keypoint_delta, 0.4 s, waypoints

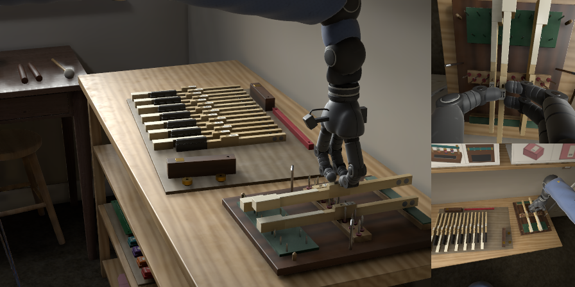R 248 614 1320, 2 100 -2, -32 3 95, 5, tips 0 -15 159, 15 12 160, -15 12 161. Base. Camera 714, 0 37 93, 100 1 0

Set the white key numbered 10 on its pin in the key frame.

R501502500500499506504499496t500508495i500494497m500494496 B500500500
